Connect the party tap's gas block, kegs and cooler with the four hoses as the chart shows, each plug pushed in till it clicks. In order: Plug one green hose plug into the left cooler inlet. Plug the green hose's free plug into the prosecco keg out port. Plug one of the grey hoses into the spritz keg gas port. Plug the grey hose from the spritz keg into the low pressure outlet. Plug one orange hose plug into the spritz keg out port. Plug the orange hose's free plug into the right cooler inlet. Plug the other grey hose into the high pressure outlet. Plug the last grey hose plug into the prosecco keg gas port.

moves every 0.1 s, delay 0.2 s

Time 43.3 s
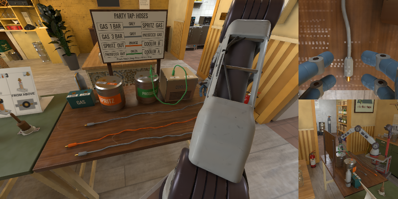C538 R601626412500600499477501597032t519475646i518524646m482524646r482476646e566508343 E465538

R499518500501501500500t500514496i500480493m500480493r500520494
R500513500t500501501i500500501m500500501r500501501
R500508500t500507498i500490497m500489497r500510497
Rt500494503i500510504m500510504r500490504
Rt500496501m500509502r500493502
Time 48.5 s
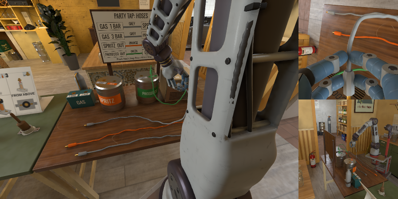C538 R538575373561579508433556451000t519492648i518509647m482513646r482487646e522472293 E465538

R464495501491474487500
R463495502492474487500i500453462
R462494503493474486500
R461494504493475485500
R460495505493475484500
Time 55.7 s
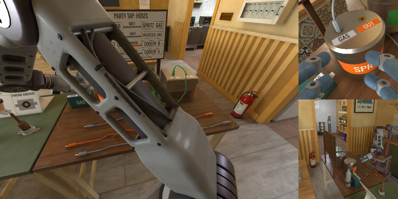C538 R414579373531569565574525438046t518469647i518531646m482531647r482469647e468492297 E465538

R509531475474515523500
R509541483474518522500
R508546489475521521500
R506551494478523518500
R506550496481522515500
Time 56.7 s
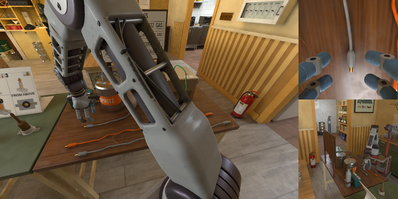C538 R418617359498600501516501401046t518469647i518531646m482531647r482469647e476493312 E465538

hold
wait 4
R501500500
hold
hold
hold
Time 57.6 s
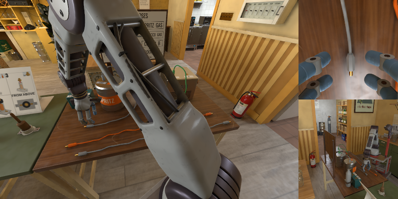C538 R418618359498600501517501401046t518469647i518531646m482531647r482469647e475494313 E465538

R500503500t500504500i500497500m500496500r500503500
R500506499499500499500t500505500i500495500m500495500r500505500
R500511499t500505500m500495500r500505500
R500516499t500505500i500495500m500495500r500505500
R500521498500499499500t500504500i500495500m500495500r500505500
R500524498t500504499i500495499m500495499r500505499
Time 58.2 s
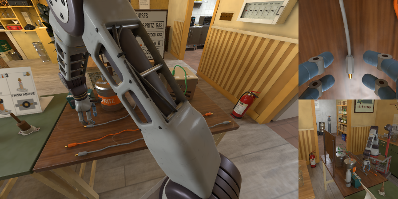C538 R418622358499600500517500401035t518475647i518526646m482526647r482474647e473496314 E465538

R500523499t500514495i500480493m500480493r500520493
R501519499t500501500i500499500m500499500r500501500
R500513499t500506499i500491498m500491498r500509498
R500508500500500500500t500493503i500509504m500509504r500491504
Ri500506502m500506502
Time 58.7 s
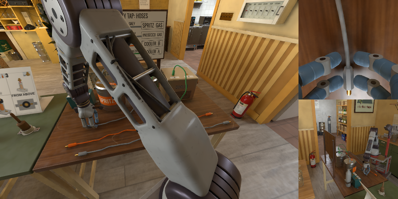C538 R418632358500600500517500402017t518482645i518516645m482516645r482484645e469501317 E465538

Rm500508502r500492502
Rt500496501i500505501m500507501r500493501
Rt500496501i500504501m500506501r500494501
Rt500500501i500500501m500501501r500500501
Rt500504500i500496500m500496500r500504500
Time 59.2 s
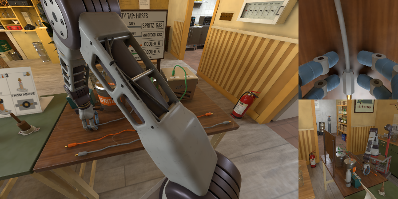C538 R418633358500600500517500402025t518479646i518521646m482521646r482478646e469502317 E465538

Rt500505500
Rt500506500i500495500m500495500r500505500
Rt500505500i500495500m500495500r500505500
Rt500505500i500496500m500496500r500505500
Rt500506500i500495500m500495500r500505500
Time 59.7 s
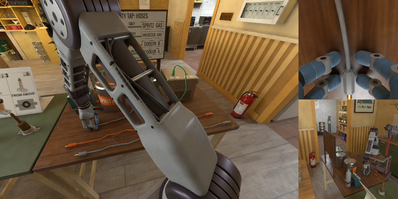C538 R418633358500600500517500402017t518483647i518516647m482517647r482482647e469502317 E465538

Rt500506500i500495500m500495500r500505500
Rt500506500i500495500m500500499r500501500
Rt500506500i500495500m500501500
Rt500506500i500495500
Rt500507499i500494500
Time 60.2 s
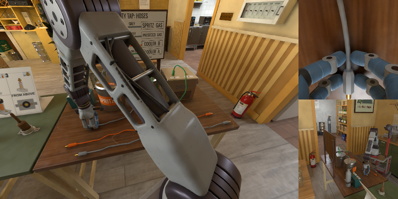C538 R418633358500600500517500402004t518490647i518511647m482516647r482485647e469502317 E465538

Rt500508499i500493500
Rt500505498i500496498m500497499r500503499
Rt500518491i500477488m500478491r500521491
Rt500531481i500461473m500462478r500538477
R501503499t500538472i500452460m500453466r500546465
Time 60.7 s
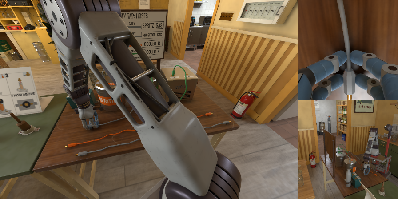C538 R418633358501600500517500402002t518492648i518510648m482515646r482487646e469502317 E465538

R500498500500500501500t500538473i500452461r500545466
R499492501501499501500
R496481504503496500500i500453462m500455467
R493474507506491499500
R489467511510486496500
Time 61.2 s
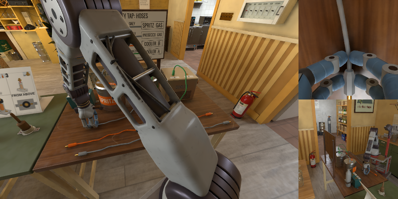C538 R418629359500600502520502402001t518492648i518509647m482514646r482488646e470500316 E465538

R486466513514482493500
R482465514516479491500
R481468515517478490500
R480471516518479488500
R478474515519480487500
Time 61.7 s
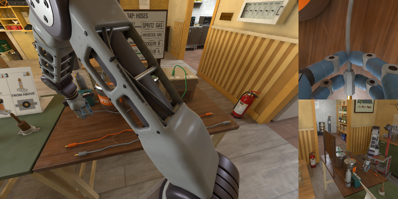C538 R410612366507596527552519417000t518492648i518509647m482514646r482488646e470496308 E465538

R476477515520481487500
R476480515520482486500
R475482515521483486500
R475484515521484486500
R474487515522484486500
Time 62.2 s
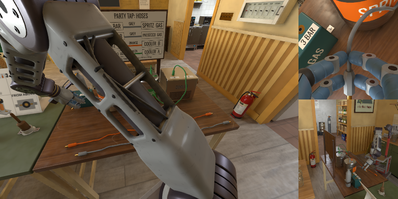C538 R397598377514575565584527452000t518493648i518507646m482514646r482488646e461500302 E465538

R473489516523485485500
R473490518523485485500i500455463
R473491520523486486500
R474493523524487487500
R474496526525488487500
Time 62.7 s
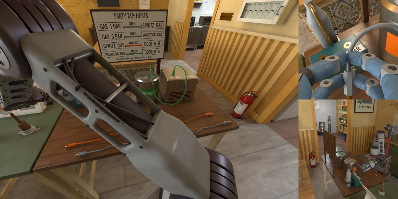C538 R383591387508540591598515485000t518493648i518507646m482514646r482488646e451510301 E465538

R477499532525489488500
R480502536523491490500
R486506536519494494500
R492508532514497497500
R498507525508499499500
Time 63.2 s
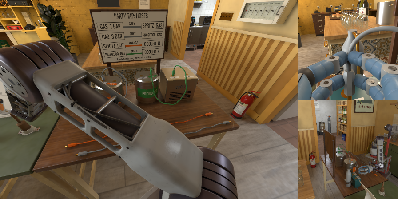C538 R372590404497502600600500503000t518493648i518507646m482514646r482488646e442529309 E465538

R500505516503500500500
R500502508501500501500
hold
hold
hold
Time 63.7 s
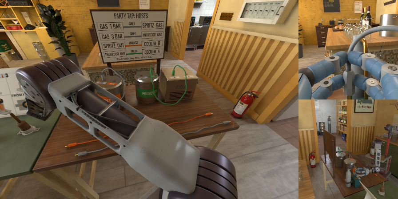C538 R371592410497497600600500503000t518493648i518507646m482514646r482488646e440536314 E465538

R500502499
R500503498
R500506496502500499500
R501508495503500499500
R501511495
R500510496502500500500
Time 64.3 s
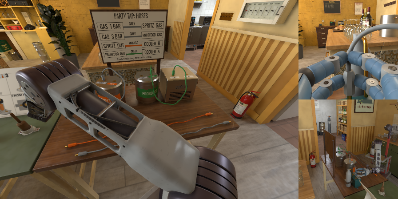C538 R371594408497495600600499503000t518493648i518507646m482514646r482488646e439538313 E465538

R500511497
R500511498
R500511499
R500512500
R500512500
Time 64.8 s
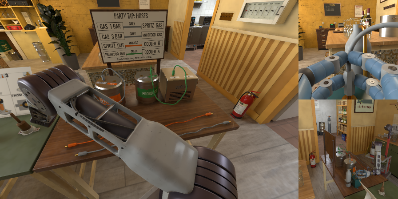C538 R371600407497493600600499503000t518493648i518507646m482514646r482488646e438542313 E465538

R500514500
R500515500
R501518500
R501518500
R501516500
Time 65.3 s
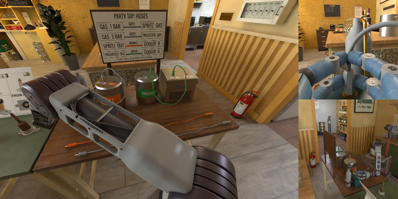C538 R371603407497492600600500503000t518493648i518507646m482514646r482488646e437545314 E465538

hold
hold
R500510500
R500505500
R501504500
hold
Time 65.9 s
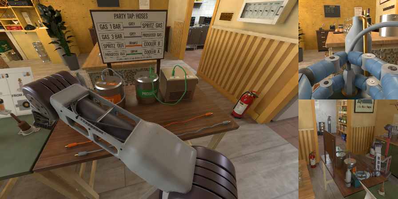C538 R371603407497492600600499503000t518493648i518507646m482514646r482488646e437545314 E465538

hold
R500503500t501532478i500459469m500459472r500540472
R500501500t500512491i500481488m500479489r500520489
Rt500486498i500512499m500506499r500492499
R500501499t500477499i500524501m500517501r500481501
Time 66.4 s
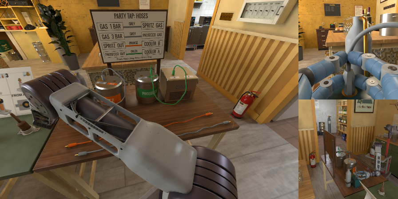C538 R371602407497493600600499503000t518491647i518507646m482514646r482487646e437544314 E465538

R500500494499500499500t501475500i500528501m500520501r500479501
R500498488499499498500t500485500i500520501m500516501
R501496478498498497500t500496500i500507500m500506500r500494500
R502496467495497497500i500500501m500501500
R504493454487501502500i500498500m500498500r500502500
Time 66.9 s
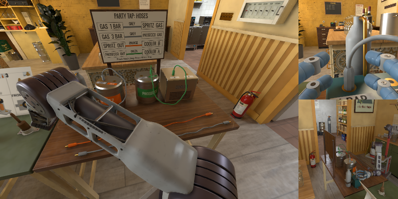C538 R372602402495495600600497504049t518467646i518533646m482533647r482467646e437540311 E465538

R507492447478507508500t500501500
R511491445472512514500i500499500
R515494449468515518500
R518495454467517520500
R520496458468518520500
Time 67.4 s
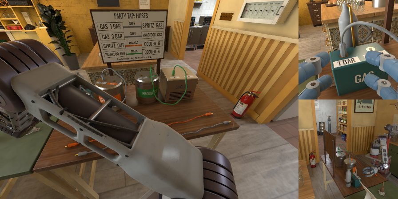C538 R378600374506538592598516487046t518469646i518531647m482531647r482469646e443518296 E465538

R522498462468518520500
R524500464469519520500
R527501466469521520500
R529502467470522520500
R531504466471524519500
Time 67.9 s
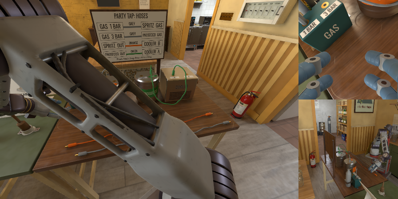C538 R389601355510579560580529448046t518469646i518531647m482531647r482469646e458499293 E465538

R532509464471525517500
R531516464472525514500
R529522466475524511500
R522528474480521507500
R514530484485517503500
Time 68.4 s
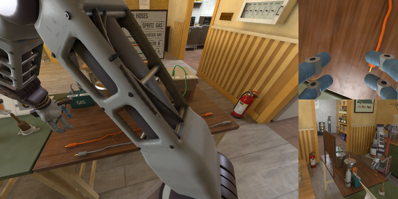C538 R406609333499599511538510408046t518469646i518531647m482531647r482469646e473488295 E465538

R506526493490510500500
R502516498
R500508499
R500503500
hold
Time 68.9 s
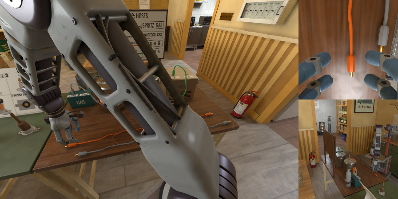C538 R408618330499600500526500404046t518469646i518531647m482531647r482469646e471491299 E465538

hold
R500502500t500501500i500498500m500498500r500501500
R500505499t500505500i500495500m500495500r500505500
R499511498500500499500i500495500
R499515497t500505500i500495500m500495500r500505500
R499521497t500504500i500495500m500495500r500505500
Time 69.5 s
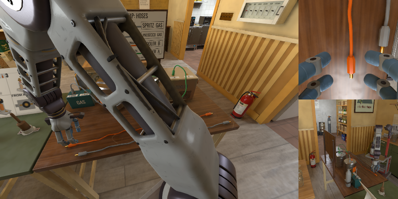C538 R408620330500600500527500404039t518473646i518527647m482527647r482472646e469492299 E465538

R500523497t500501500i500498500m500498500r500501500
R500522499t500509498i500486496m500486496r500514496
R500518499t500501500i500499500m500499500r500501500
R500512500t500504499i500493498m500493498r500507498
R500508500t500498501i500505502m500505502r500496502
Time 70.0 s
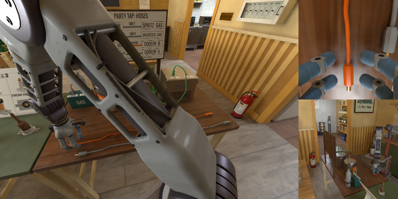C538 R408630329500600500527500404023t518479646i518519645m482519645r482481645e464497301 E465538

Ri500503501
hold
Ri500503501
Ri500503501
Rt500501501i500500501m500499501r500501501
Rt500504500i500496500m500496500r500504500
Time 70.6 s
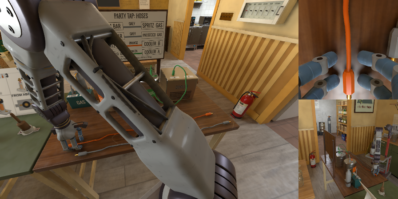C538 R408633328500600500527500404025t518479647i518520646m482521647r482479647e463498302 E465538

Rt500505500r500505500
Rt500506500i500495500m500494500r500506500
Rt500505500i500495500m500495500r500505500
Rt500505500m500495500r500505500
Rt500505500i500495500m500498500r500505500
Rt500505500i500495500m500499500r500501500
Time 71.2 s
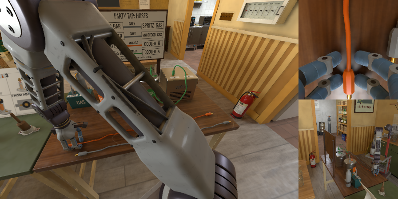C538 R408633328500600500527500404012t518486647i518514646m482516647r482485647e463498302 E465538

Rt500505500i500495500
Rt500505500i500495500m500500499
Rt500506500i500495500
Rt500506499i500494499
Rt500507499i500493499
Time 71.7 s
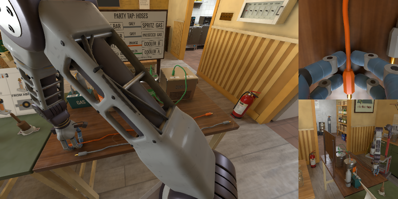C538 R408633329500600500527500404004t518491648i518511648m482516647r482485647e463498302 E465538

Rt500509496i500489495m500492497r500510496
Rt500522488i500470483m500473487r500529485
Rt500533477i500456467m500458473r500543471
Rt500537474i500452461m500454468r500545466
R501497500500501500500t500536474m500455468
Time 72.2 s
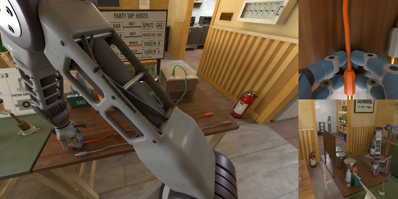C538 R408633329500600500527500404001t518493648i518510647m482514646r482489646e463498302 E465538

R502490502501501501500i500453462r500544467
R503479505502499502500
R504471508504496501500
R506461513508492498500
R508453518511488496500
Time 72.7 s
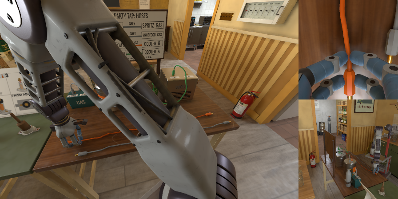C538 R410623331499600504530505405001t518493648i518510647m482514646r482489646e468493300 E465538

R510447523515485493500
R512447527518484489500
R513451530520484486500
R513456533520485484500
R513462533521487483500
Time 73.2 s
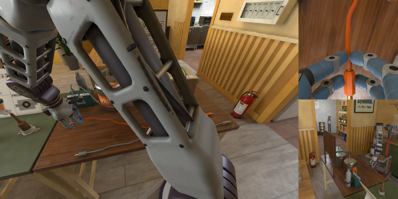C538 R416597346510594534557523421001t518493648i518510647m482514646r482489646e479484292 E465538

R514466533522489482500
R515472534522490480500i500453463
R515476535521492479500
R514480535521493479500
R515482536521494479500
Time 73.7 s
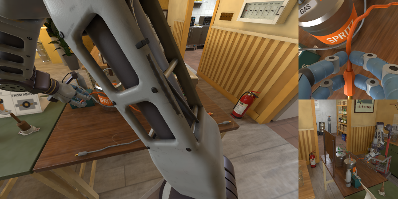C538 R424580365528568568578525442001t518493648i518509647m482514646r482489646e479484291 E465538

R517485538521495478500
R518486540521496478500
R520488543521497477500
R522491547521497478500
R523495550519499480500
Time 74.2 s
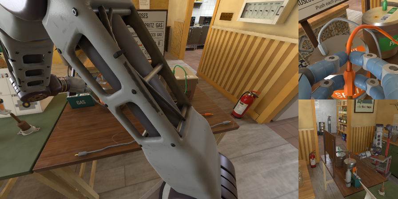C538 R433571384540530587589512455000t518493648i518509647m482514646r482489646e472490298 E465538

R523499549516501483500
R521503542512502488500
R517506533507503494500
R511506522503503498500
R507504513
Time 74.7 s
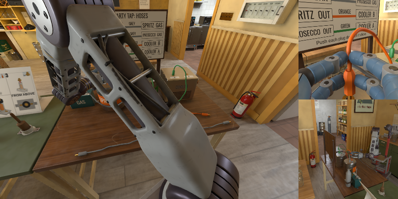C538 R444570407546498589589500454000t518493648i518509647m482514646r482489646e467501313 E465538

R503502505501501500500
R501501502
hold
hold
hold
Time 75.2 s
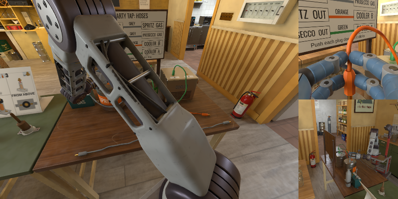C538 R445571410547497588588501453000t518493648i518509647m482514646r482489646e467503316 E465538

hold
R499502500
R499503500
R498506500499500500500
R497509499498500500500
R497511499
R498511500
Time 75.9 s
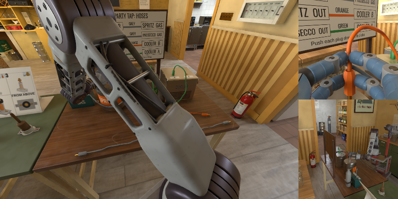C538 R445573410547498588588500453000t518493648i518509647m482514646r482489646e466504316 E465538

R499511500
R499511499
R500512499
R500515499499500500500
R500515500
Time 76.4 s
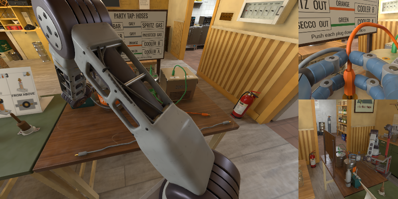C538 R444579409547498588588500453000t518493648i518509647m482514646r482489646e463507318 E465538

R500517500
R501515500
R501516500
hold
hold
